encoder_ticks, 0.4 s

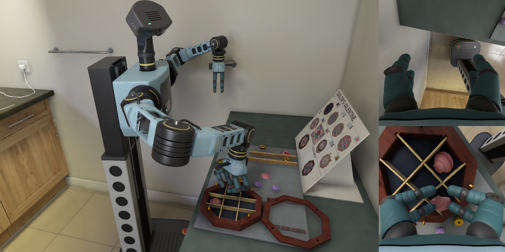R joints 101 62 -117 121 -90 84 109, 365 -263 45, -16 -13 -98, -62 79 0, 16, tips 19 -16 109, 19 16 109, -19 20 111, -19 -19 110. L joints 115 94 -92 130 -76 109 -52, 322 360 221, 0 0 -100, 0 -100 0, 112, tips 19 66 131, 19 -66 131, -19 -66 131, -19 66 131. Torso joints 688. Base. Camera 330 -999 662, -11 89 -44, 99 11 -4
3198,2755,722,3421,1022,3004,3287,16,19,-16,109,19,16,109,-19,20,111,-19,-19,110,3357,3123,1002,3525,1179,3286,1452,112,19,66,131,19,-66,131,-19,-66,131,-19,66,131,688,0,0,2048

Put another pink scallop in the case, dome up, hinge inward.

3179,2742,717,3405,1012,2987,3298,16,19,-17,109,19,16,109,-19,2,97,-19,-3,98,3357,3123,1002,3526,1179,3286,1452,112,19,66,131,19,-66,132,-19,-66,131,-19,66,131,688,0,0,2048
